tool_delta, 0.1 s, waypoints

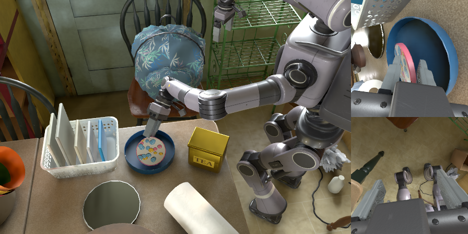R 203 831 1217, 0 100 0, 60 0 80, 94. L -109 1000 784, -41 66 -63, 35 75 56, 31. Camera 1823, 0 75 66, 100 1 0

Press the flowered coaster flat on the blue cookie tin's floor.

R500500500 L500516513481500500500
